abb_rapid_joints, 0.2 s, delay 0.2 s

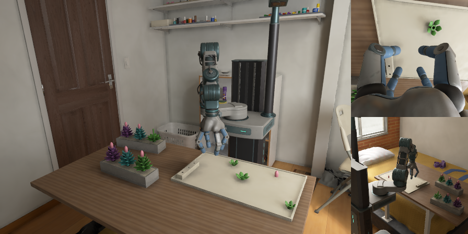R joints 44 -72 20 110 -1 50 -20, 499 64 115, -1 2 -100, 65 76 1, 66, tips 0 -42 158, 43 0 158, 0 42 158, -42 0 158. Torso joints 585. Base. Camera 1450 539 601, -78 -55 -30, -57 82 -4
MoveAbsJ [43.7,-72.1,19.6,110.2,-1.5,50.0,-20.2], vmax, fine, tool0;
g_MoveTo 65.9;
Set_thumb [0.0,-42.4,157.8];
Set_index [42.9,0.0,157.7];
Set_middle [0.0,42.5,158.0];
Set_ring [-42.4,0.0,158.0];
Set_torso [585.0];
Set_base [0.0,0.0,0.0];

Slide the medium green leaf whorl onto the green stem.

MoveAbsJ [34.4,-73.5,29.6,99.7,-0.1,50.6,-9.9], vmax, fine, tool0;
g_MoveTo 65.4;
Set_index [42.7,0.0,157.8];
Set_middle [0.0,42.4,158.1];
Set_ring [-42.3,0.0,158.1];
